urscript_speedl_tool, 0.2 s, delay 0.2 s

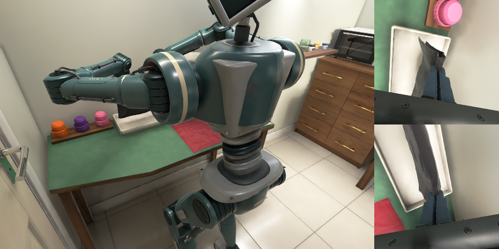R -156 452 1015, -20 92 34, -46 -40 80, 2. L -309 447 921, -22 91 35, -46 -41 78, 2. Base. Camera 1374, 1 55 84, 100 -2 0

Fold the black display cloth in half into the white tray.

speedl(in_tool([-0.013, 0.077, 0.073, -0.08, -0.03, -0.01]), a=5) # right
rq_move(248) # right
speedl(in_tool([-0.011, 0.076, 0.072, -0.08, 0.00, 0.00]), a=5) # left
rq_move(248) # left
set_base([0.000, 0.000, 0.00])
